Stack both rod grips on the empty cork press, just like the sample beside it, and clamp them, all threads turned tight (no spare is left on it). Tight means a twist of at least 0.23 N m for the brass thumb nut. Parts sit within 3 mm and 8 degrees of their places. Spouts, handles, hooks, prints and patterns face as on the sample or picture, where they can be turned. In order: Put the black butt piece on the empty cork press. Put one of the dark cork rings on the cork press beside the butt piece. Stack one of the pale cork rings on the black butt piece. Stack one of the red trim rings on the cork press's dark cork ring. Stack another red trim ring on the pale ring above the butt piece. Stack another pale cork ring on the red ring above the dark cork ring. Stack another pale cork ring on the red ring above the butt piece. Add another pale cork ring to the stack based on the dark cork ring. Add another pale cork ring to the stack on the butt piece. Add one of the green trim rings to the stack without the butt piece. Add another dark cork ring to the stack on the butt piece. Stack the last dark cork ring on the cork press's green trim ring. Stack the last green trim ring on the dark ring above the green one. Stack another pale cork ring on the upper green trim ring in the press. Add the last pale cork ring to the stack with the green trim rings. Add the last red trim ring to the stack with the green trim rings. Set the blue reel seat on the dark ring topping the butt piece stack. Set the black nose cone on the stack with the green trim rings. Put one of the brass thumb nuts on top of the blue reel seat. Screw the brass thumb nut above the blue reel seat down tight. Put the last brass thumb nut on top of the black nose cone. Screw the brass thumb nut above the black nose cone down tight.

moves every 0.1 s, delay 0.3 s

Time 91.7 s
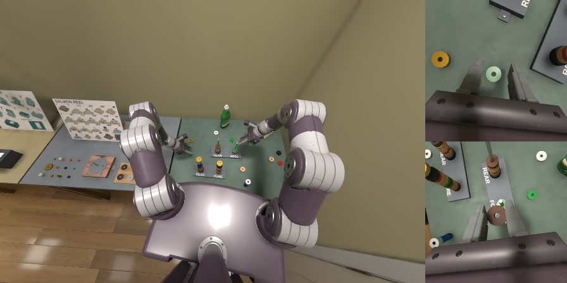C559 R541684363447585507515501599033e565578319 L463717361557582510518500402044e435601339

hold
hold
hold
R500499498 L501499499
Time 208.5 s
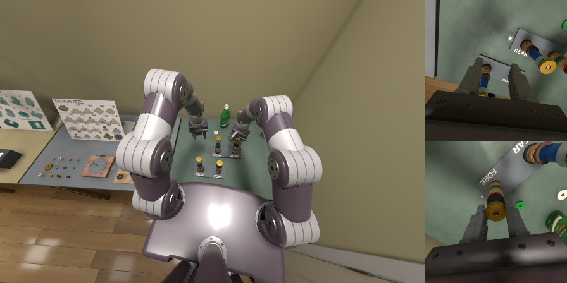C559 R537691364500600500431501572033e543577322 L481674361500600500599500513046e471558322

R499499499501557500500
R499499499501557501500
R499499499501557501500
R500499499501558500500
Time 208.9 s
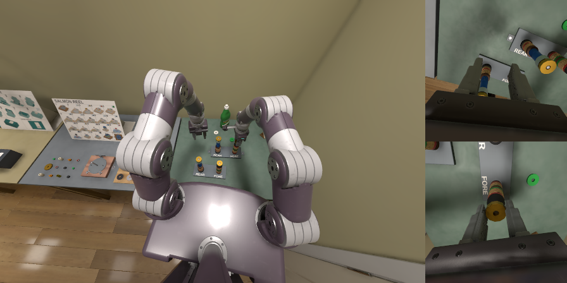C559 R537691364500600499507501600033e543577322 L480674361500600500599500513046e471559322

R500499499500558500500
R500499499500554500510
R500499499501534500500
R500499499501513500500
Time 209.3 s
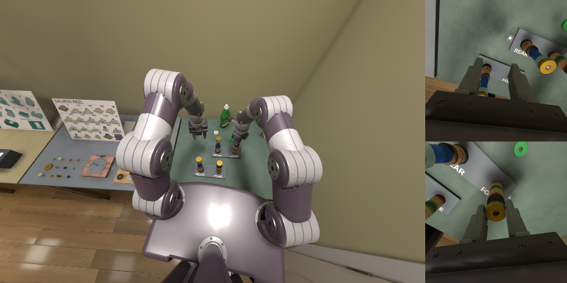C559 R537691364500600499579500561033e543577322 L481674361500600500599500513046e471559322

hold
R500499499500496500500
R500499499500476500500
R500500499500455500500
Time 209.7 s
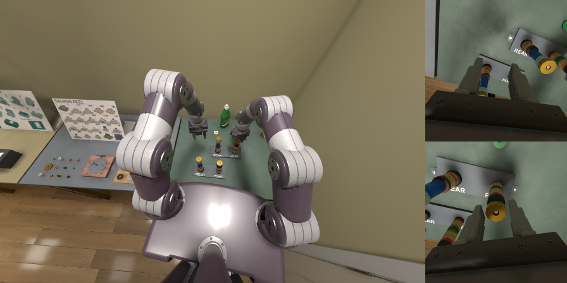C559 R537691364500600500594500534043e543577322 L481674361500600500599500513046e471559322

R500500499500445500500
R500499499500443500500
R500499499500443500500
R500499499500442500500
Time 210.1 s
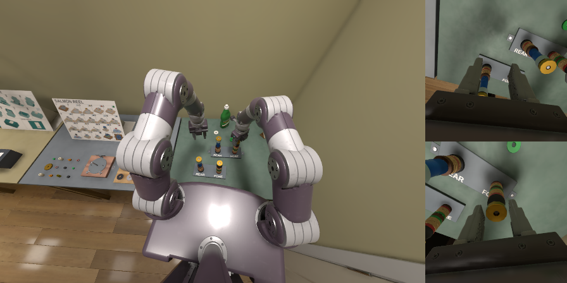C559 R537691364500600500563500577043e543577322 L481674361500600500599500513046e471559322

R500499499500442499500
R501499499500442499500
R500499499500443500500
R500499499500442500500
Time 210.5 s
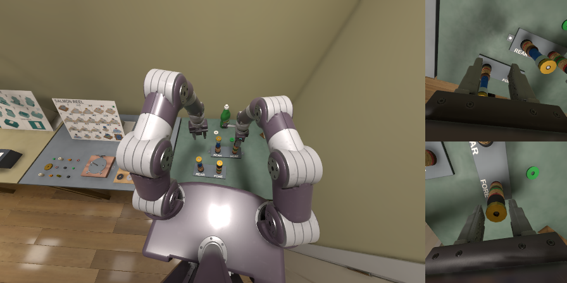C559 R537691364500600500485500599043e543577322 L481674361500600500599500513046e471559322

R500499499500442500500
R500499499500442500500
R501499499500443500500
R501499499500443500500
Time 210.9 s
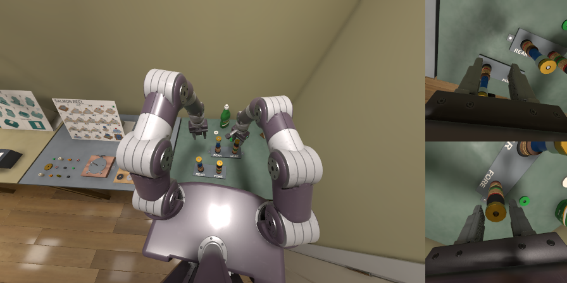C559 R537691364500600500416500555043e543577322 L481674361500600500599500513046e471559322

R500499499500443500500
R500499499500443499500
R500499499501442499500
R500499498501442500500
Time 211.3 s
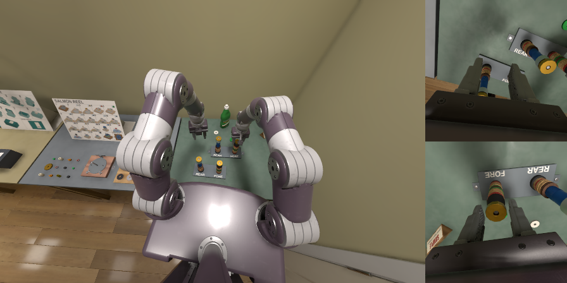C559 R537691364500600500403499476043e543577322 L481674361500600500599500513046e471559322

R500499498500443500500
R500499499500443499500
R500500499500442499500
R500500499500442500500
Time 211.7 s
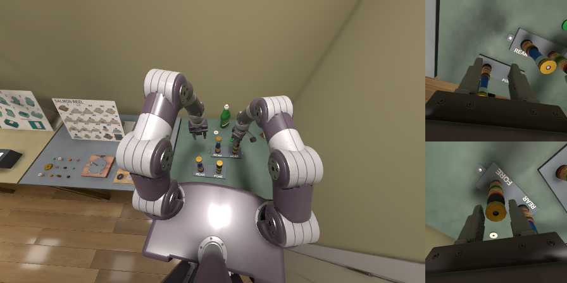C559 R537691364500600500453500412043e543577322 L481674361500600500599500513046e471559322

R500499499500442500500
R501499499500443500500
R501499499501443500500
R500499499501443500500
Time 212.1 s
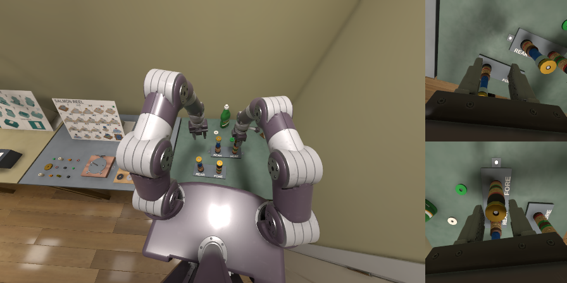C559 R537691364500600500535500406043e543577322 L481674361500600500599500513046e471559322

R500499499500442499500
R500499499500446499500
R500499499500466500500
hold
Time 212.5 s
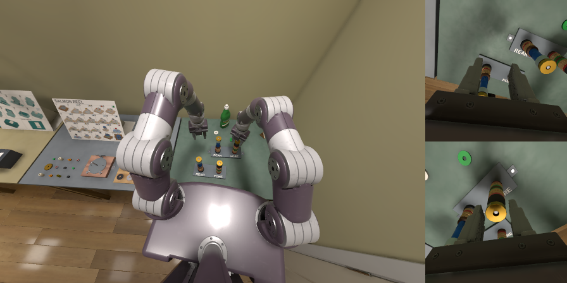C559 R537691364500600500593500463043e543577322 L481674361500600500599500513046e471559322

hold
R500499499500500500486
hold
hold
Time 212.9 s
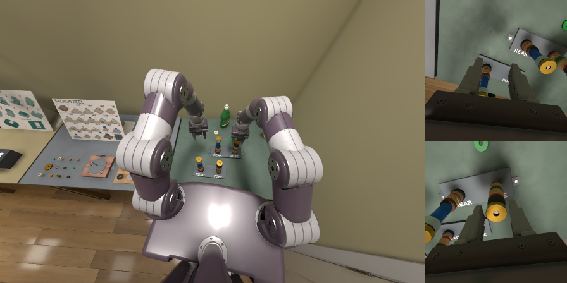C559 R537691364500600500600500492043e543577322 L481674361500600500599500513046e471559322

R500499499
hold
R500499499501500500496
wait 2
R500499499500524500500
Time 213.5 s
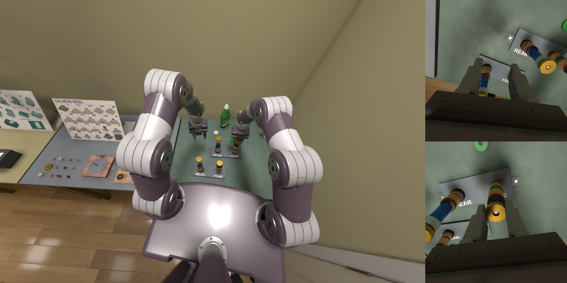C559 R537691364500600500600500493032e543577322 L481674361500600500599500513046e471559322

R500499499500547501500
R500499499500557501500
R500499499500557501500
R500499499500557500500
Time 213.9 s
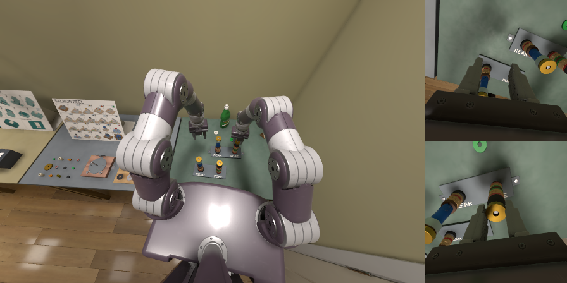C559 R537691364500600500596500471032e543577322 L481674361500600500599500513046e471559322

R500499499500557500500
R500499499500558500500
R500499499500558501500
R500499499500557501500
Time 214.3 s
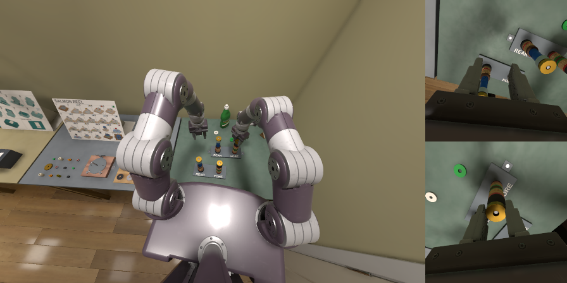C559 R537691364500600500543500410032e543577322 L481674361500600500599500513046e471559322

R500499499500557500500
R500499499500557500500
R500499499500558501500
R500499499500558501500
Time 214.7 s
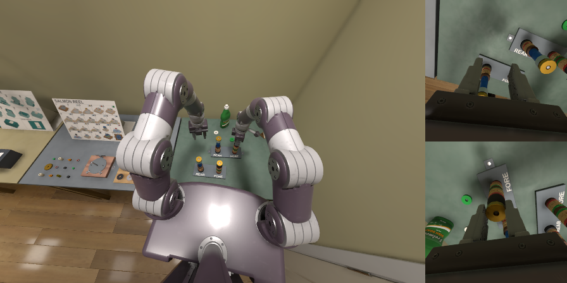C559 R537691364500600500462500408032e543577322 L481674361500600500599500513046e471559322

R500499499500558500500
R500500499500558500500
R500500499500557501500
R500500499500557501500
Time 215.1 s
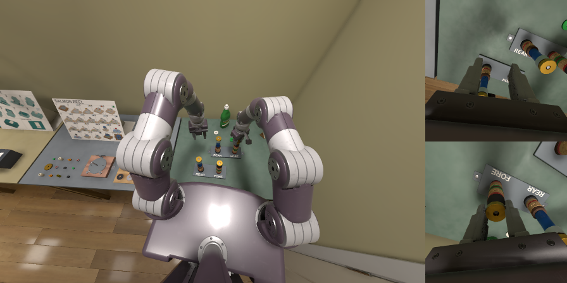C559 R537691364500600500406500467031e543578322 L481674361500600500599500513046e471559322

R500500499500557500500
R500500499500558500500
R500500499500558501500
R500500499501558501500
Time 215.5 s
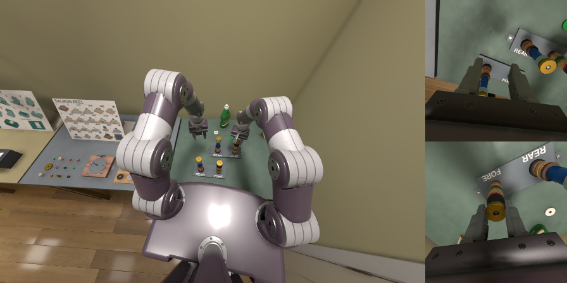C559 R537691364500600500412500547031e543578322 L481674361500600500599500513046e471559322

R500500499501557501500
R500500499500557501500
R500500499500557501500
R500500499500558500500
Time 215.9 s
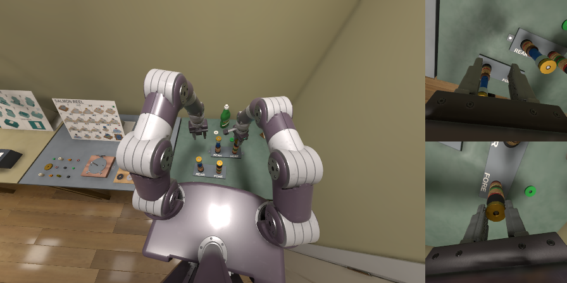C559 R537691364500600500487500599031e543578322 L481674361500600500599500513046e471559322

R500500499500558500500
R500500499500558500500
R500500499501554501512
R500500499501534500500
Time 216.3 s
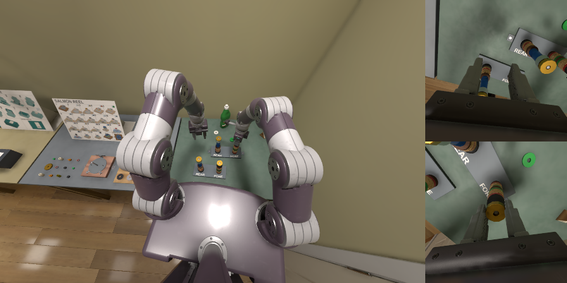C559 R537691364500600500564500576031e543578322 L481674361500600500599500513046e471559322

R500499499500513500500
hold
R500499499500496500500
R500499499500476500500
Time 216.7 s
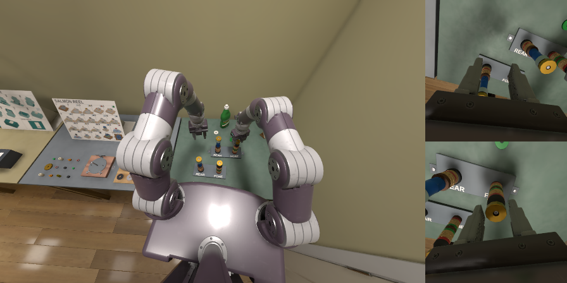C559 R537691364500600500594500535043e543578322 L481674361500600500599500513046e471559322

R500499499500455500500
R500499499500445500500
R500499499500443500500
R500499499500442500500
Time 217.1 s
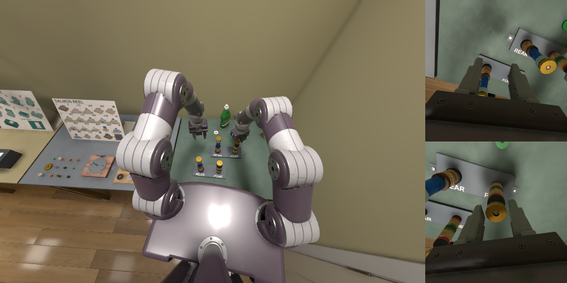C559 R537691364500600500584500554043e543578322 L481674361500600500599500513046e471559322

R500499499500442500500
R500499499501442500500
R501499499501443500500
R501499498500443499500
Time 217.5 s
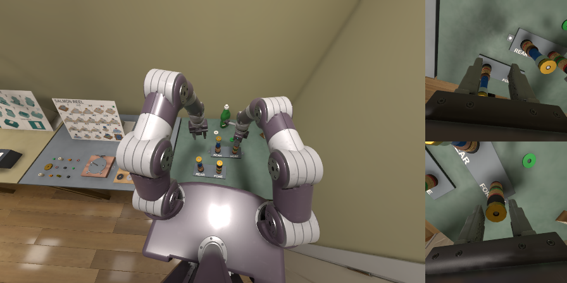C559 R537691364500600500516500599043e543578322 L481674361500600500599500513046e471559322

R500500498500442499500
R500500499500443500500
R500499499500442500500
R500499499500442499500
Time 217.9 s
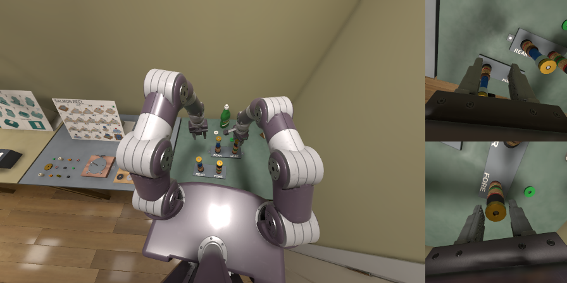C559 R537691364500600500438500578043e543578322 L481674361500600500599500513046e471559322

R500499499500442499500
R500499499500443500500
R500499499500443500500
R501499499500443499500
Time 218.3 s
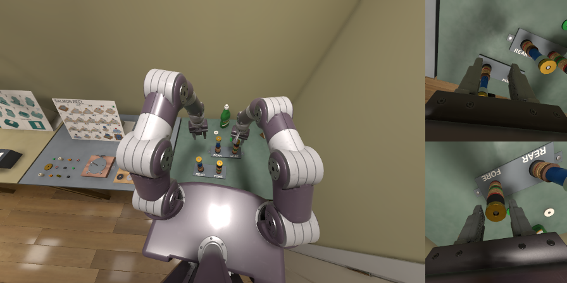C559 R537691364500600500400500506043e543578322 L481674361500600500599500513046e471559322

R501499499500442499500
R500499499500442500500
R500499498500442500500
R500499499500443500500
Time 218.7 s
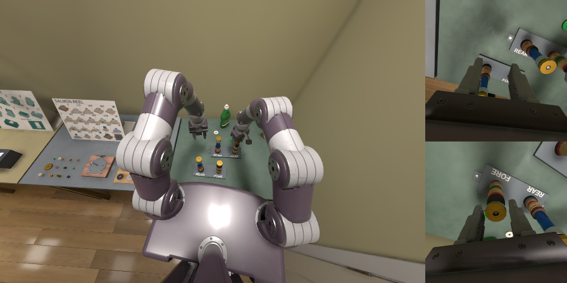C559 R537691364500600500428500430043e543578322 L481674361500600500599500513046e471559322

R500499499501443499500
R500499499501442500500
R500499499500443500500
R500500499500443499500
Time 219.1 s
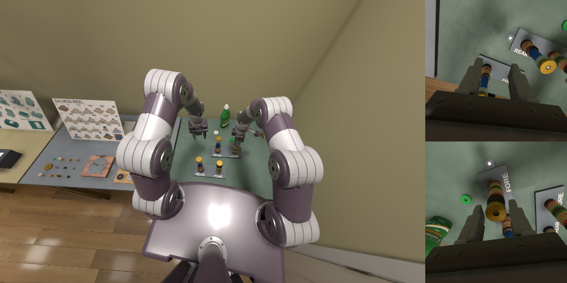C559 R537691364500600499504499400043e543578322 L481674361500600500599500513046e471559322

R500500499500443499500
R500499499500442500500
R501499499500446500500
R501499499501466500500
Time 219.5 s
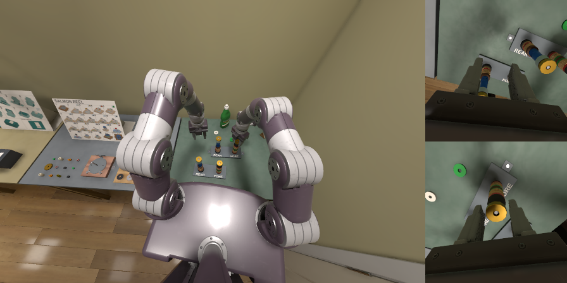C559 R537691364500600500577500436043e543578322 L481674361500600500599500513046e471559322

R500499499501487500500
hold
R500499498500500500486
hold
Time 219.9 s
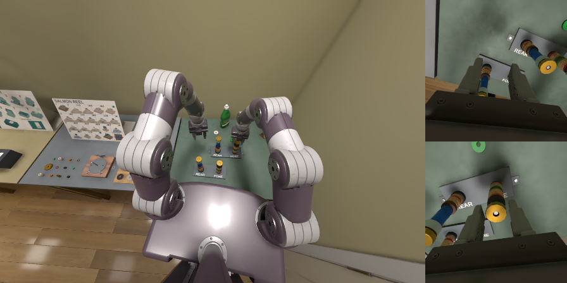C559 R537691364500600500600500492043e543578322 L481674361500600500599500513046e471559322

hold
hold
hold
R500499499500500500495
